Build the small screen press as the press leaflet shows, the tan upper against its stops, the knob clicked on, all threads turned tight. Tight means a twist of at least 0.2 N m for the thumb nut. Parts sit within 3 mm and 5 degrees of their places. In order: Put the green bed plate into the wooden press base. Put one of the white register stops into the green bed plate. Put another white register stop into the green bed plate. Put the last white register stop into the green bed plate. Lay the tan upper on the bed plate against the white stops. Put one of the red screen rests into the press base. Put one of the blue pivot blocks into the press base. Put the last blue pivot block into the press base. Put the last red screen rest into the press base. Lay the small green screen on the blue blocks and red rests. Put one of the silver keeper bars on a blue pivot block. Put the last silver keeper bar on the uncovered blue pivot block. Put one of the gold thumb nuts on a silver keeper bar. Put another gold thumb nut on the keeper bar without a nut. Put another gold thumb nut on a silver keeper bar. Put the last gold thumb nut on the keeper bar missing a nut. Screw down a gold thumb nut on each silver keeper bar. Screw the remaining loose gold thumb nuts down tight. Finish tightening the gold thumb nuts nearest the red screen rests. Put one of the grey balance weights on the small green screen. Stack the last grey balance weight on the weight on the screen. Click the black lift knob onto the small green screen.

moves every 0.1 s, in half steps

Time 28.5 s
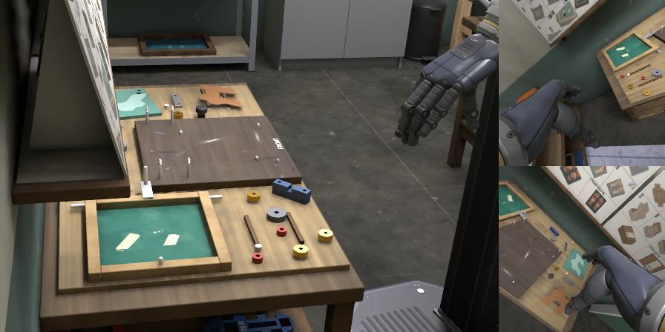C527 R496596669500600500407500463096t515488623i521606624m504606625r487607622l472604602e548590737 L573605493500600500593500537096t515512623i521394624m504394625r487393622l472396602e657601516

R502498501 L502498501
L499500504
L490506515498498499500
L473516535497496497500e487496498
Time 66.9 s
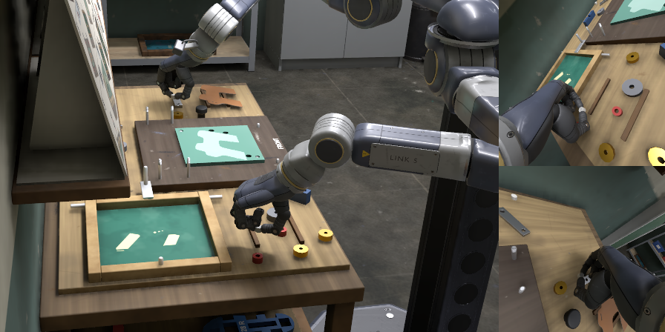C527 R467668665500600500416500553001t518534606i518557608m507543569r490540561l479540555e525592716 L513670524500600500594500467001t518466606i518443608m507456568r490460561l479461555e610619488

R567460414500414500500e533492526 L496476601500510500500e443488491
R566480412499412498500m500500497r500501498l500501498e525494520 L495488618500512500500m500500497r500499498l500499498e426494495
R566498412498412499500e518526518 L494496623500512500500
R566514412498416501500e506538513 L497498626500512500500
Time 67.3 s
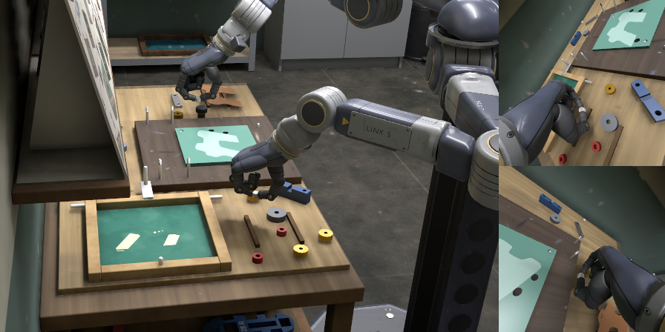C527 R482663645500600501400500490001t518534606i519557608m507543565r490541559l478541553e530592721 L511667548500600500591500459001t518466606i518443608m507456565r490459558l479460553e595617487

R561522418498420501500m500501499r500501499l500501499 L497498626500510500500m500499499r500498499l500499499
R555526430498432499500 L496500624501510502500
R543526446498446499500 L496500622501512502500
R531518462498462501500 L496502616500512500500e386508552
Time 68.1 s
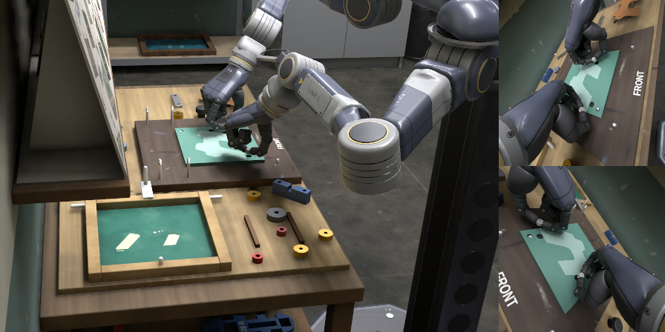C527 R496670627500600500425500434001t518534606i519557608m507544564r490542558l478541552e527597720 L508669595500600499584500446001t518466606i518443608m507455564r490458557l478459552e552623505

L501510527
L503504512
hold
L502498499
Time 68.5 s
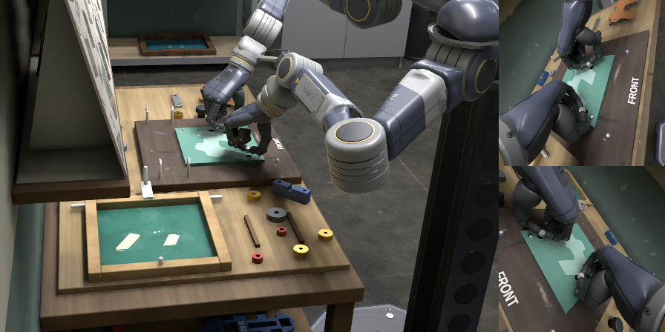C527 R496670627500600500425500434001t518534606i519557608m507544564r490542558l478541552e527597720 L508671599500600500584500445001t518466606i518443608m507455564r490458557l478459552e549624508

hold
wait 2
R502506499499500498500 L503504497499500502500
R502512499499498498500e498502499 L503510497
R502512501e498502499 L504510499499500502500e500500500
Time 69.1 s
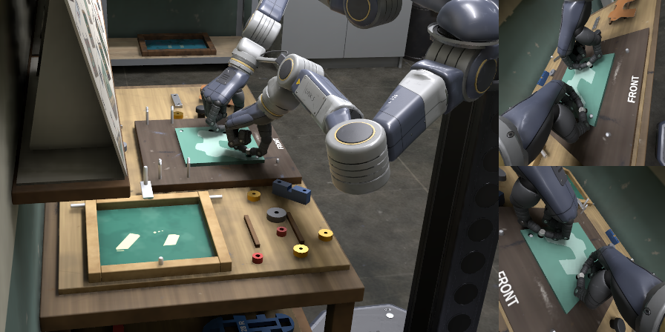C527 R496672627501600499426500433001t518534606i519557608m507544564r490542558l478541552e527598720 L509672598499600499584500445001t518466606i518443608m507455564r490458557l478459552e549625507

R502508501 L502508499
R502504499
hold
hold
hold
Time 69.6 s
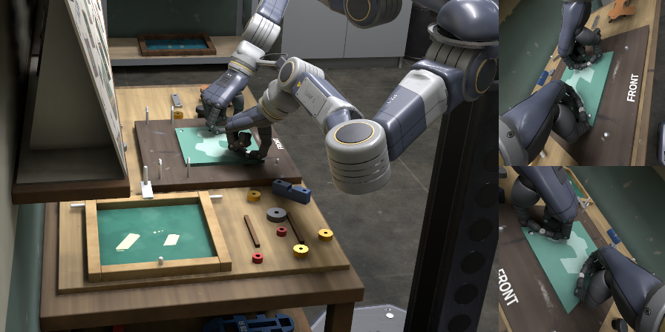C527 R496673627501600499426500433001t518534606i519557608m507544564r490542558l478541552e527599720 L509673598498600498584501445001t518466606i519443608m507455564r490458557l478459552e549625507

hold
L504500499
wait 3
Rt500501500i501498499 Lt500499500i501502499
Rt500501500i500499500 Lt500501500i500501500
Rt500498500i500502500 Lt500502500i500498500
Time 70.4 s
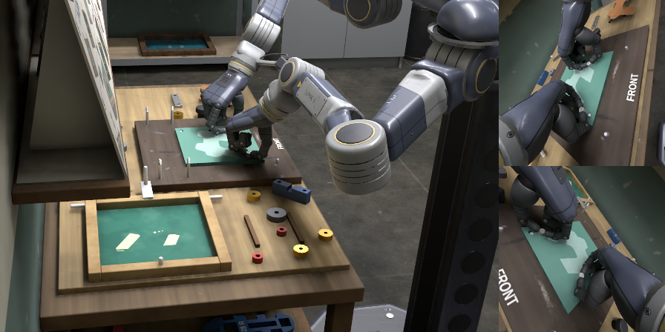C527 R496673627501600499426500433002t518534606i519557608m507544564r490542558l478541552e527599720 L509673598498600498584501445002t518466606i519443608m507455564r490458557l478459552e549625507

Rt500497501i499503500 Lt500503500i499497500
Rt500496501i499504500 Lt500504501i499496500
Rt500497500i499504500 Lt500503500
Rt500499499i500504500m500499503r500500502l500499502 Lt500500499i500497500
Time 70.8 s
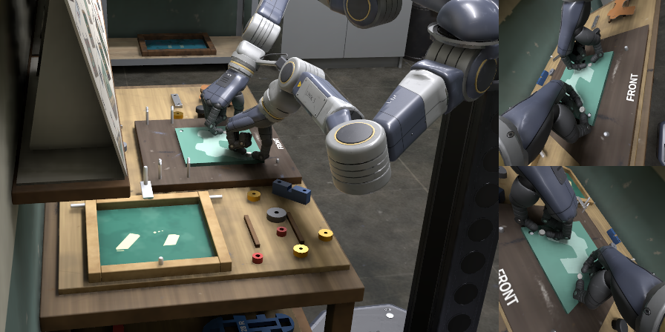C527 R496673627501600499426500433008t518530607i518561608m507544564r490542558l478541552e527599720 L509673598498600498584501445007t518470606i518439607m507455564r490458557l478459552e549625507

hold
Ri500501500 Lt500499500i500498500
Rr500499501
R502490499 L502494499
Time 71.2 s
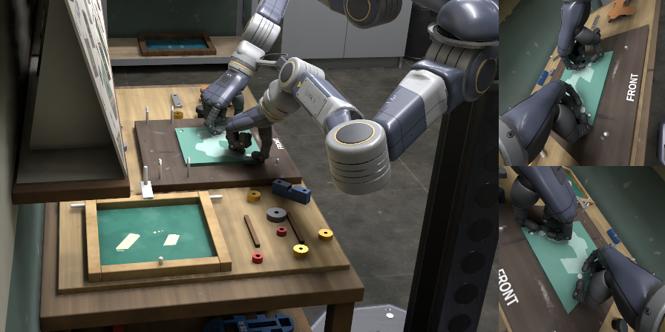C527 R496673627501600499426500433008t518530606i518563608m507543567r490541560l478541554e527599720 L509673598498600498584501445008t518469606i518437607m507455564r490458557l478459552e549625507

R502472499 L502482499
R502464499m500500503r500500502l501499502 L502476499m500501504r500501502l500501502
R502470499m500500505r500501503l501498503 L502480499m500500506r500500504l501503503
R502482499m500500505r500501503 L502488499m500500506r500501504l500501505
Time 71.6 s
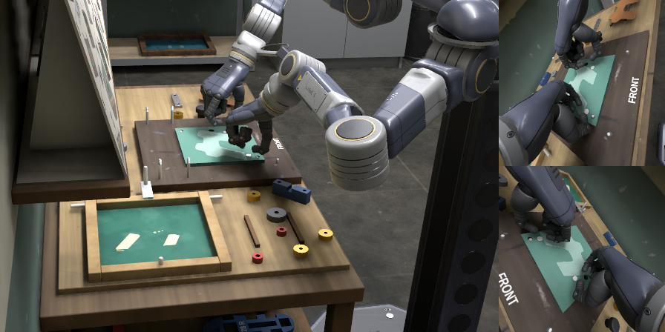C527 R496667627501600499426500433008t518530606i518563608m507543570r490541562l479539556e528594720 L509669598498600498584501445007t518469606i518437607m507456568r490458559l478460553e549623507

R502492499m500501504r500500502l500499502 Lm500500506
Rr500500502l500500502 Lr500500502l500501503
Lr500500502l500500502
Rr500500502 Ll501500502
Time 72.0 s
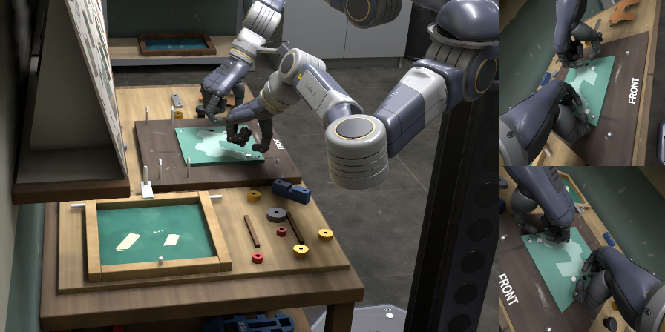C527 R496666627501600499426500433009t518530606i518563608m507544574r490541565l479539559e528593720 L509669598498600498584501445007t518469606i518437607m507456573r490459563l478461558e549623507

Rt500500502i500501502 Lm500500501r499500502
Rt500494509i498510511
Rt501479517i497525517 Lr500500502l500500501
Rt501466516i498534513r500499500l500500501 Lr500501501
Rt499469508i500526504
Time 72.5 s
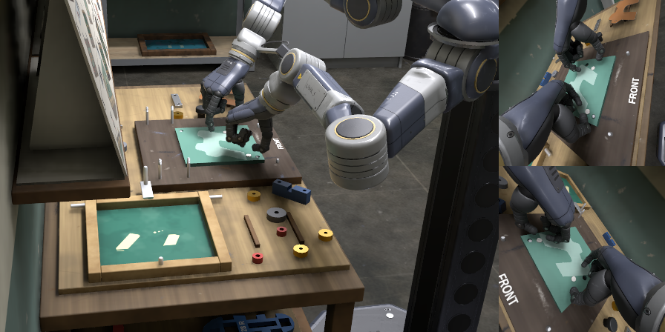C527 R496666627501600499426500433042t519510624i515590626m507544574r490541566l479539559e528593720 L509669598498600498584501445007t518469606i518437607m507456574r490459565l479461560e549623507

Rt497480500i501514499 Lr500501501
Rt497490497i501506498
Ri500506498
hold
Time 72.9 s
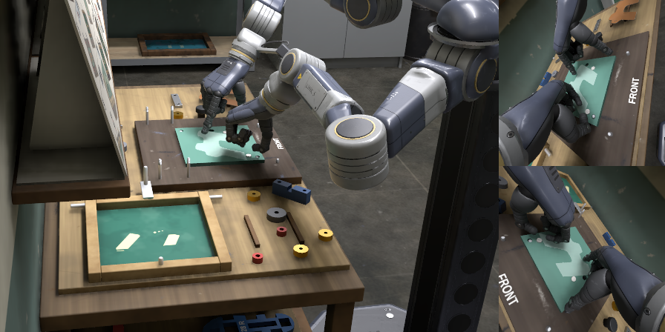C527 R496666627501600499426500433070t516489623i516603625m507544574r490540566l478539560e528593720 L509669598498600498584501445007t518469606i518437607m507456574r490460566l478461560e549623507

hold
hold
hold
hold
R502496501t500502501i500499500 L503496497502498499500t500501500i500499500
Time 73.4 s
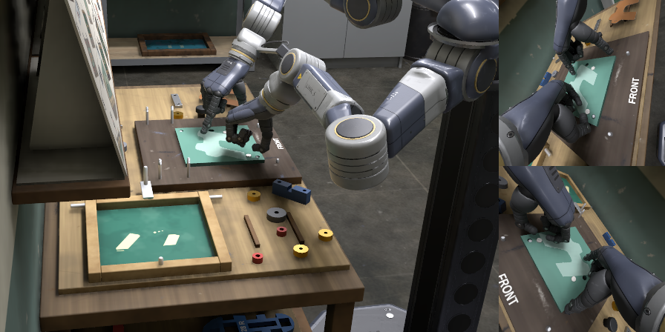C527 R496666627501600499426500433071t515488623i515604624m507544574r490540566l478539560e528593720 L509669598498600498584501445007t518469606i518437607m507456574r490460566l478461560e549623507

R502478499t500515502i500491501 L503486480509486495500t499509501i499490500
R494462500499504498500t500517502i500488501e505488503 L504472457520470490500t498511500i498489500e546506464
R464468504497520497500i500490500e499510502 L508460433532452487500
R429482508493538496500t499510499i499490499 L510452420537442485500
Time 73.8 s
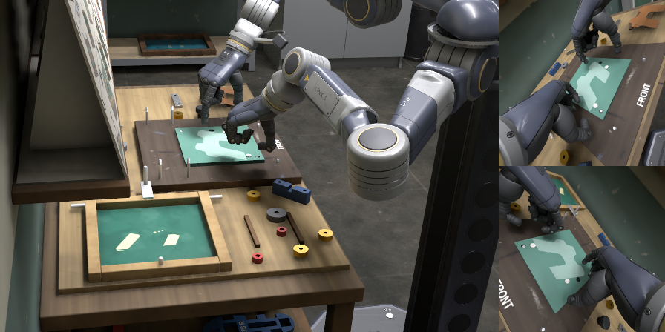C527 R492660628502600498421500438049t516504625i516591626m507544574r490540566l478539560e529592720 L510663590503599513594502465023t516479606i516426607m507456574r490460566l478461560e559625500

R401492510490554495500t499511500i499489500 L510456426535446490500
R382498516488564495500t500512500i500488500e462518469 L508464441527456494500
R376500517486568496500t500511500i500488500e458518462 L505476461520470496500
R374500518487568498500t500509500i500488500e453522453 L503484476512482499500
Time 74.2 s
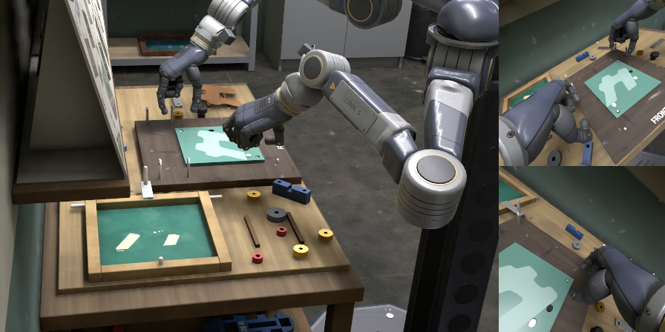C527 R467659630503599488402501479029t515517625i515577625m507544574r490540566l478539560e522597715 L511655578500593536600500499024t516480606i516426607m507456574r490460566l478461560e576631494

R376500517485568500500t500508500i500488500e454518449 L503492489506492500500
R376500517487568504500t500509500i500495500e454516442
R375500515487570506500t500504500i500496500e450518429
R379504514487568506500t500504500i500498500e449524419
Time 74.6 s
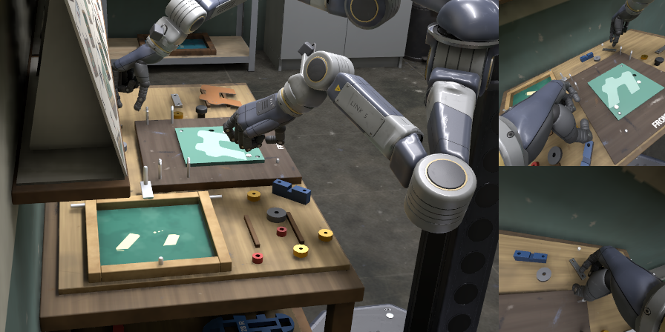C527 R439660633494597477405501530014t515526625i515568626m507544574r490540566l478539560e512601702 L511654576499592538600500502024t516480606i516426607m507456574r490460566l478461560e578631493

R385514513490564507500t501503499i501494499l501501499e457526415
R397524511492558509500t500501500i500498500l501500500e460530403
R421534508494546508500t500501500e472528417
R446540507496534507500i500502500
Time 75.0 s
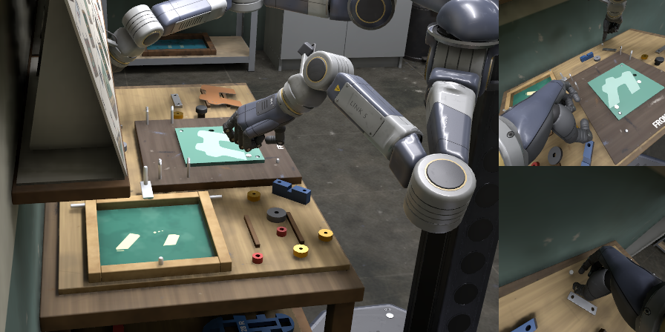C527 R416665635480595476426501567011t515528625i515564626m507544574r490540566l479539560e504607684 L511654576499592538600500502024t516480606i516426607m507456574r490460566l478461560e578631493

R464532506498522507500i500501500
R480520502499512504500
R492508500
R498500501501502502500
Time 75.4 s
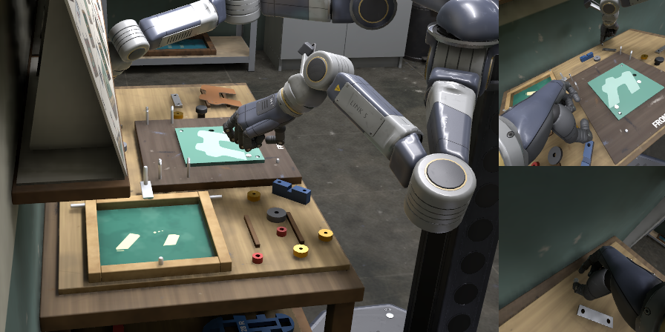C527 R410670636475594477434501575011t515529625i515565626m507544574r490540566l479539560e502610676 L511654576499592538600500502024t516480606i516426607m507456574r490460566l478461560e578631493

R502498501
hold
hold
hold
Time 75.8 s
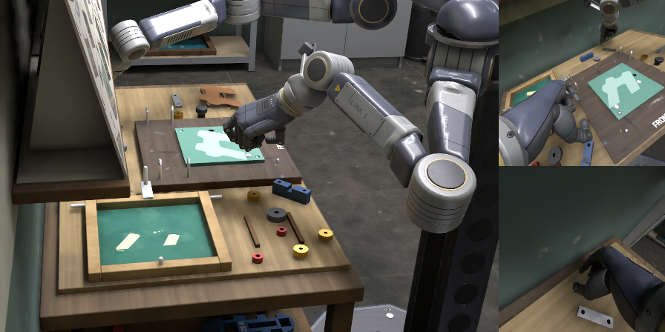C527 R410670636474594478434500575011t515529625i515565626m507544574r490540566l479539560e502610676 L511654576499592538600500502024t516480606i516426607m507456574r490460566l478461560e578631493

R504510499
R505522496
R503524497
R502516499
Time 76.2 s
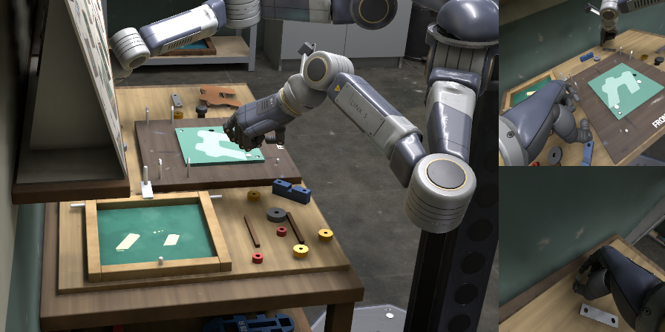C527 R410674635475594477434500575011t515529625i515565626m507544574r490540566l479539560e502613675 L511654576499592538600500502024t516480606i516426607m507456574r490460566l478461560e578631493

R502508501
hold
R502502501
Rt499499500
Rt499504500i500496500
Rt499505500i500495500
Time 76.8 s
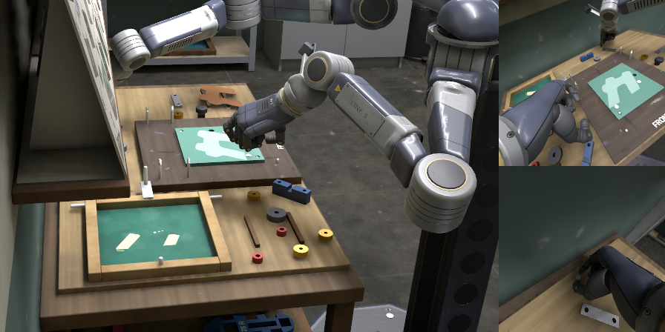C527 R410674635474594477434500575010t515529625i515565626m507544574r490540566l479539560e502613675 L511654576499592538600500502024t516480606i516426607m507456574r490460566l478461560e578631493

Ri500494500
Rt500506500i501494500
Rt500507499i501494500
Rt500508499i501494500
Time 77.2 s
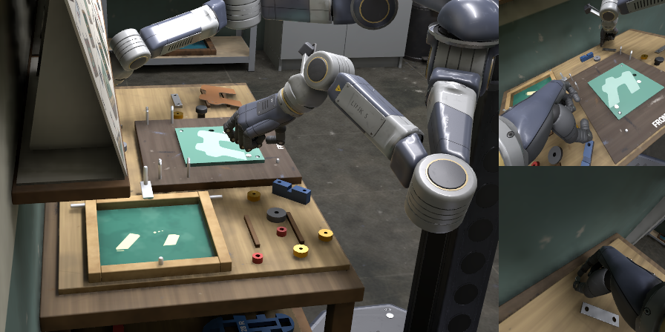C527 R411674635475594477434500575004t515532625i516557626m507544574r490540566l479539560e502613675 L511654576499592538600500502024t516480606i516426607m507456574r490460566l478461560e578631493

Rt500509499i501494500
Rt500507498i500495498
Rt501511496i501492496m500500497r500500497l500500498
Rl500500497
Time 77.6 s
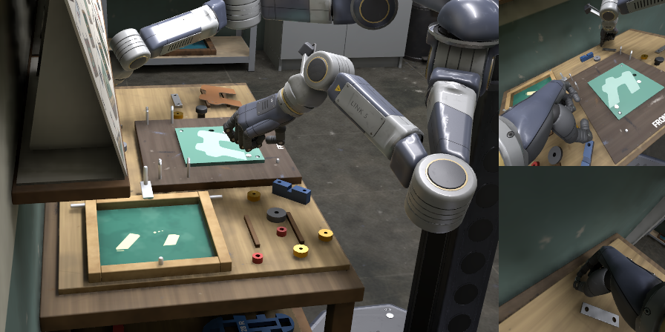C527 R410674635474594477434500575002t515532625i516555626m507544573r491540565l479539559e502613675 L511654576499592538600500502024t516480606i516426607m507456574r490460566l478461560e578631493

R501502504t501513497i502491498m500500497r500500497
R502490506m500500497r500500497l501500497
R502478506
R501474502t500508498i500491497m500500497r500500497l500501498
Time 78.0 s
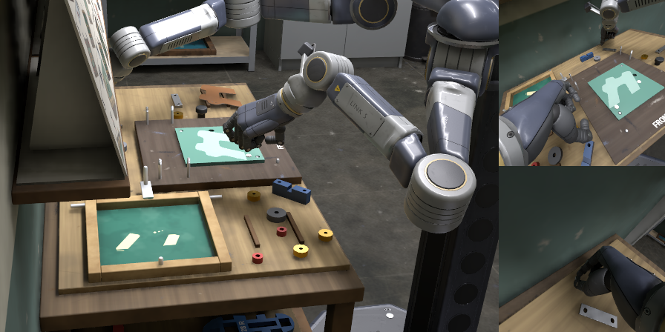C527 R410673635475594477434500575001t515535625i517557627m507544569r491540561l479539555e502612676 L511654576499592538600500502024t516480606i516426607m507456574r490460566l478461560e578631493

R502480499t500506498i500492497r499501498
R504488499
Rt501507498r499501500
Rt501508498m500500501
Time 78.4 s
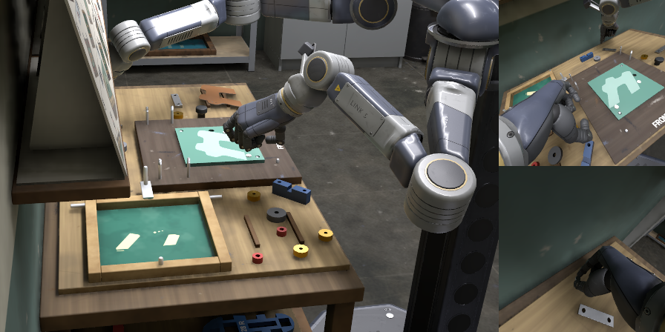C527 R410670635474594478434500575001t515534625i516556626m507544567r490540560l479540554e502611676 L511654576499592538600500502024t516480606i516426607m507456574r490460566l478461560e578631493

hold
hold
Lt501502504i500496506m499500504
Lt502510513i501487515m499498521
Lt502520517i504476516m498477542
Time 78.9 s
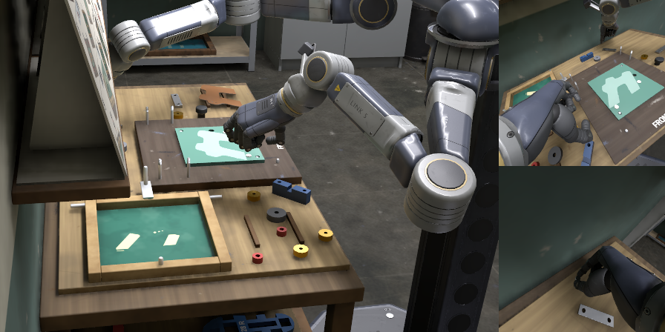C527 R410670635474594478434500575001t515534625i516556626m507544568r490541560l479540554e502611676 L511654576499592538600500502030t517483612i516420616m506457582r490460566l478461560e578631493

Lt498527512i504478510m500445544
Lt499521504i506485502m500447527
Lt498511499m502465508
Lt499504499i503497499m501484500
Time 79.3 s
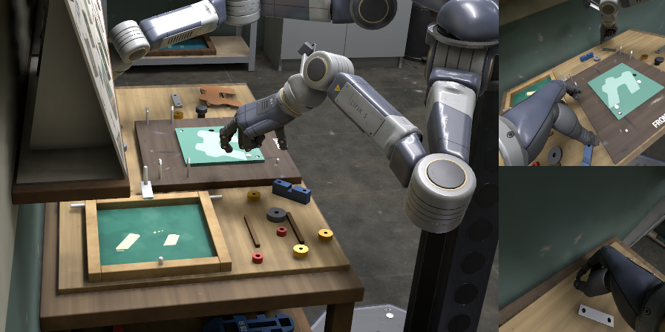C527 R410670635474594478434500575001t515534625i516556626m507544568r490541560l479540554e502611676 L511654576499592538600500502096t516510623i522396625m505402626r490460566l478461560e578631493

Lm501492499
hold
hold
R523484500500486500500e508486533 L502506472494508500500t500496501i500504500m500504500
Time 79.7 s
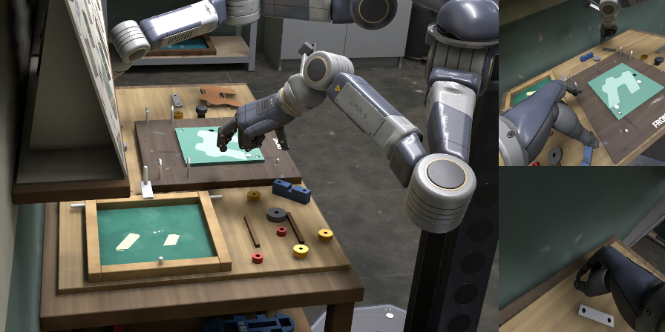C527 R410670635474594478434500575001t515534625i516556626m507544568r490541560l479540554e502611676 L511654576499592538600500502096t515512623i523396625m506394625r490460566l478461560e578631493

R548468499500472500500e516476568 L501514439487518500500t500489501i500512500m500513500
R575450499501456502500e528468598 L504520407484526501500t500487501i500510500m500513500
R597442497500444500500e544466610 L503526382480534502500t500487500i500507499m500512500
R611444495500436500500i501491497e557470610 L504530370476538505500t500488500i500509499m500512500
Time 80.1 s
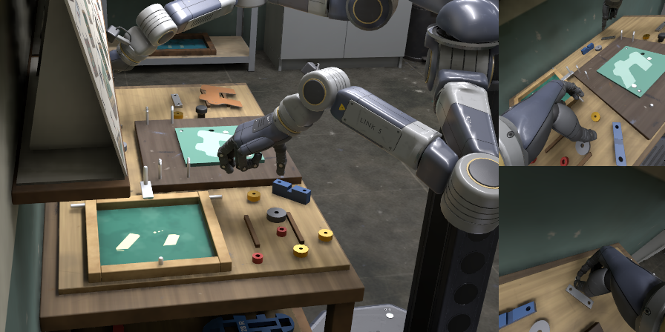C527 R426661634482594471414499552001t515534625i516556626m507544568r490541560l479540554e508604696 L512659557505596526599500483075t515498624i523408626m506408625r490460566l478461560e594628489

R616452491498430501500t501509498i502490497m500500499r500501500e562482599 L504530370477538507500t500487500i500511500m500512500
R621472492499428498500t501510498r500501499l500501499e568494591 L503530374478536509500t500487500i500511500m500512500
R622488492499426498500t501511497i502489496m500500498e568500578 L503530380478536509500t500489500i500512500m500512500
R622506490499424498500m500500498r500501498l500501499e565516565 L504526399481530507500t500490500i500512500m500511500
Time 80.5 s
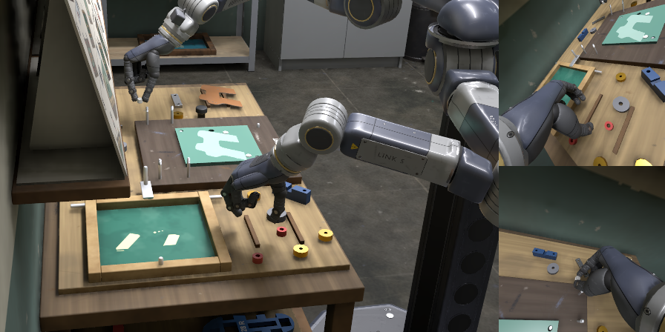C527 R452654632499594466400499501001t515534625i516556626m507544567r490541559l478541554e523601716 L512666528504600509590500457045t515483624i523422626m506423625r490460566l478461560e607628489

R620520490500426500500m500500498l500500499e559528554 L504518420486524508500t500493500i500505500m500505500
R612532490498432501500e552536541 L503512445489518505500t500498500i500504500m500503500
R602538491498438499500 L503508466492510502500t500501500i500501500m500501500
R583536493499448498500 L502504485496504501500t500497499i500504499m500503499r500500499l500500499
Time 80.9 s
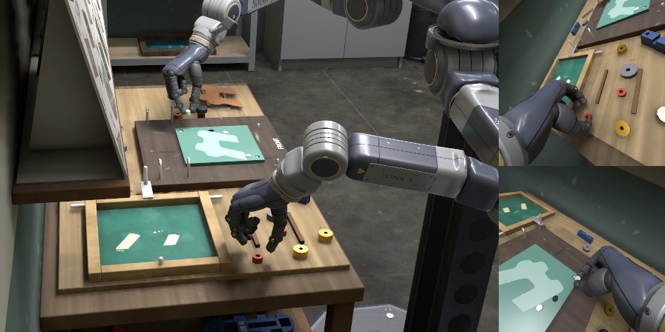C527 R477661631516594470412499452001t515534625i516556626m507544565r490542558l478541553e534609725 L513669514501600500584500445033t515478624i523430626m506430625r490460566l478461560e609629490

R565530494499460498500 L501500496t500498500i500501500m500501500r501500500l501500500
R546522495499472498500t501510497i501491497 Lt500496500i500502500m500501500r500500499l501500499
R529514498500484500500t502508498i501493498m500500501 Lt500494499i500503500m500502500r500500497l501500497
R515506500500492500500r500500501l501500501 Lt500501500i501500500m500499500r499500500l500500501
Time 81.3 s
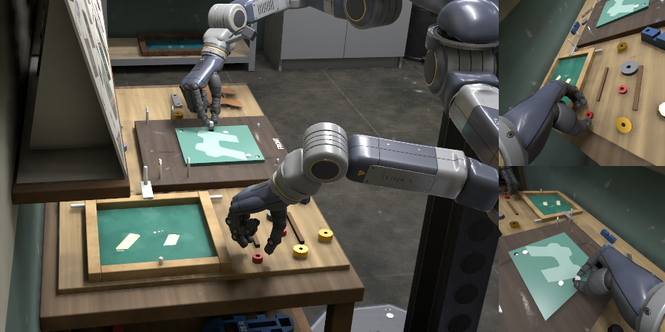C527 R488666630522594474425500434001t515534625i516556626m507544565r490542558l478541553e537615727 L513670513501600500584500445026t515473624i523432625m506432625r490460565l479461558e609629490

Rm500500502r500499502 Lt500502500m500499500l500500501
Rl501500502 Li500498500r500500502
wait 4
L501498502
hold
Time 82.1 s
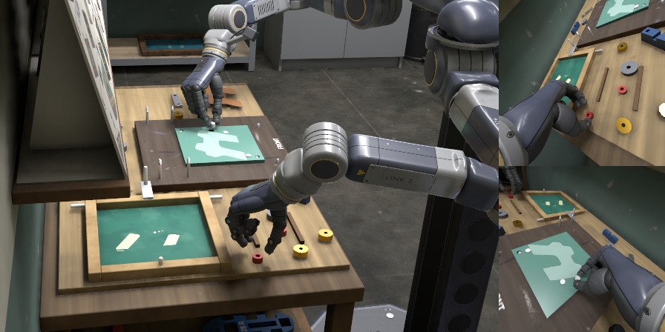C527 R488666630523594475426500433001t516534625i516556626m507544567r490541560l479541555e538615727 L513669514501600500584499445029t515475624i523431625m506431625r490460566l479461559e609629490

hold
Rt500507498i501491497m500500501
hold
R502500499 L502500501
R499504498499500496500e495498497 L503510497499502502500
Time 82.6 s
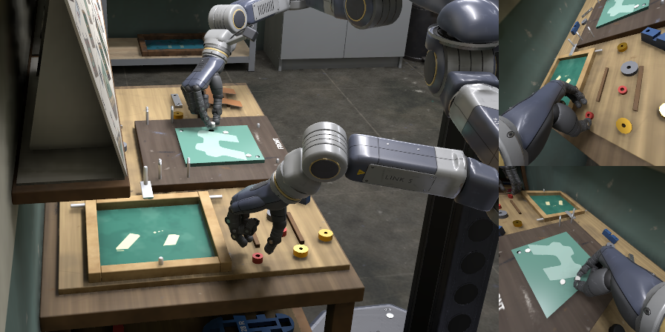C527 R488666630523594475426500433002t515533625i516556626m507544568r490541560l479541555e537615727 L513669514501600500584499445029t515475624i523431625m506431625r490460566l479461559e609629490

R498510499498500494500 L504522493
R499512498 L503524495
R502508499 L502520499
hold
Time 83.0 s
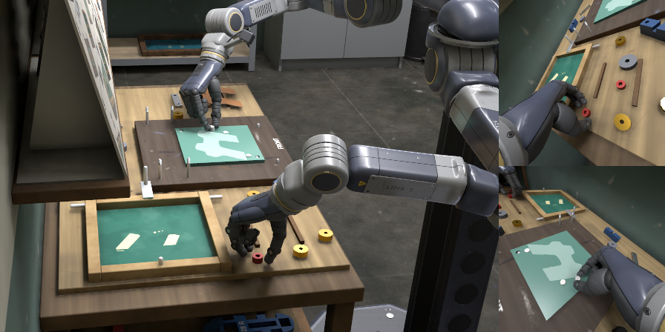C527 R488668629525593474426501433002t515533625i516556626m507544568r490541560l479541555e537616726 L513674513500600500583500444029t515475624i523431625m506431625r490460566l479461559e609631491

R502502501 L502502499
hold
Rt500509498
Rt500507498i501493498m500500499 Lt500496500i500504500m500503500
Rt500502499i500498499m500500499 Lm500504500
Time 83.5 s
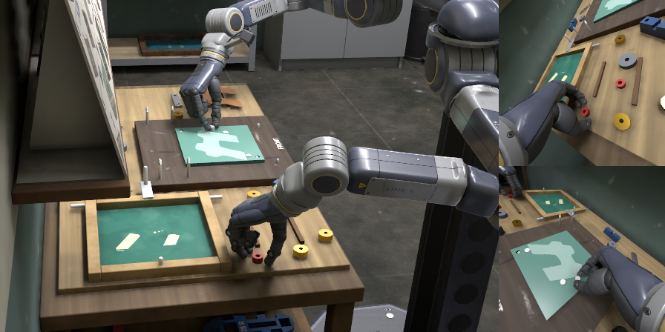C527 R488668629525593474426501433001t515534625i516556626m507544568r490541560l479541555e537616726 L513675513500600500583500444028t515475624i523432625m506431625r490460566l479461559e610632491

Rt500499500i500501500m500500501 Lt500496500i500504500m500504500
Rt500498500i500502500m500500501 Lt500497500i500505500m500504500
Rt500496500i500503500 Lt500497500m500504500
R502502501t500495500i500504500 Lt500497500i500505500m500504500
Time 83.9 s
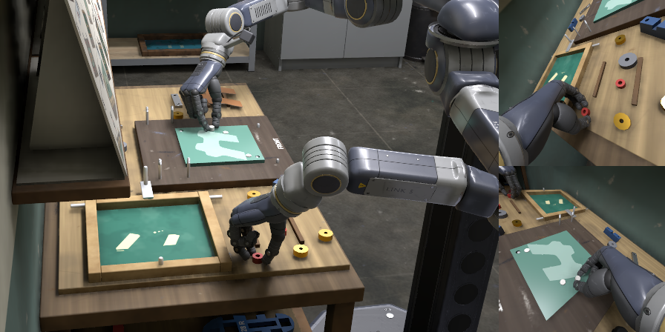C527 R488668629525593474426501433004t515532625i516558626m507544568r490541560l479541555e537616726 L513675513500600500583500444017t515470624i524438625m506437625r490460566l479461559e610632491

Rt500494500i499507499m500500502r500500502l500500502 Lt500497500i500505500m500504500
Ri499507499r500499504l500498503 Lt500497500i500505500m500504500
Ri499506499m499500502r500499505 Lt500501500i500500499m500504500
Rt499497499i500501500m499500502r500499503l500499503 Li500499499m500504500
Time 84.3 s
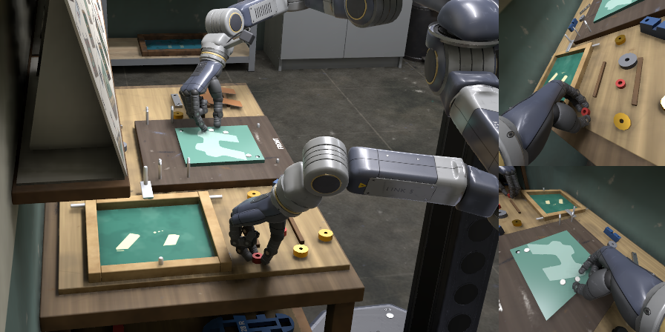C527 R488668629525593474426501433011t516529625i515565625m507544570r490540564l478539557e537616726 L513675513500600500583500444012t515469624i524441626m506442625r490460566l479461559e610632491

Rm500500502r500500502 Lm500505500
Rt498498500i500498501m500500502 Lt500495499i500502500m500500499
Rt499500500i500501500m500499503 Lt500494499i499503500m500500499r500499498l500500498
Rt500506499i500496499m500499501r500500499l501500499 Lr500500497
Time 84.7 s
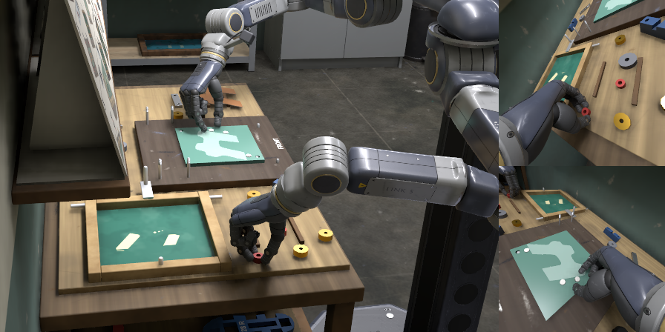C527 R488668629525593474426501433013t514526624i515565626m506544573r490540566l478539559e537616726 L513675513500600499583500444011t515468624i524441625m506443625r490460565l479461559e610632491

Rt501509499i501494498m500500497r500500497l501500497 Lt500497499r500500497l500500497
Rm500500497 Li500503499r500500497
Rm500500497r500500497l501500497 L502496501t501496499i500504499m500502499l500499498
Ri500498500m500500497r500500497l501501498 L502486501r500499498
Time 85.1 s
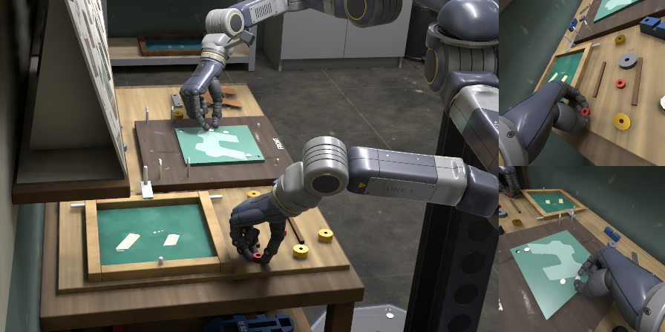C527 R488669629525593474426501433002t516535623i516559624m506543571r490540563l479539556e537616726 L513674513500600500583500444011t515468624i524441625m506443625r490460561l478461556e610632491

Rt500502500m500500497l500501498 L502474499l500499499
Ri500498500m500500497r500500497l500500498 L501474502
R501498502t499494502i499505502m500500506r500500505l500499504 L501482502
R501488502t499494501
